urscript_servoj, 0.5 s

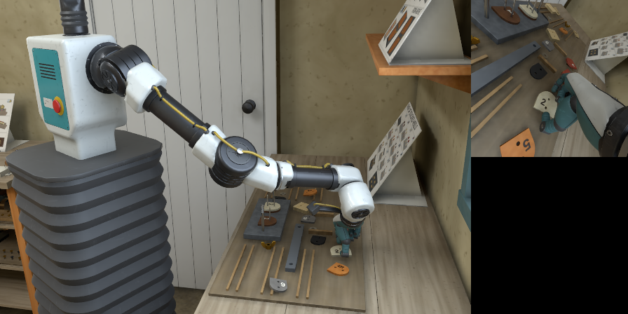R joints 18 48 49 83 -69 -80, 391 -554 815, 0 0 -100, 77 64 0, 32, tips 15 14 109, 16 79 110, 6 44 74, -10 40 66, -21 39 60. Torso joints 440. Base. Camera -611 -1146 1486, 68 66 -32, 69 -72 -4
servoj([0.3104, 0.8299, 0.8538, 1.4450, -1.2008, -1.4003])
rq_move(170)
set_thumb([0.015, 0.014, 0.109])
set_index([0.016, 0.079, 0.110])
set_middle([0.006, 0.044, 0.074])
set_ring([-0.010, 0.040, 0.066])
set_little([-0.021, 0.039, 0.060])
set_torso([0.440])
set_base([0.000, 0.000, 0.0000])

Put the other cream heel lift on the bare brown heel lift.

servoj([0.3369, 0.8137, 0.8092, 1.4298, -1.2007, -1.4303])
rq_move(180)
set_thumb([0.016, 0.018, 0.107])
set_index([0.017, 0.075, 0.108])
set_middle([0.006, 0.043, 0.074])
set_ring([-0.010, 0.040, 0.065])
set_base([0.000, 0.000, 0.0001])
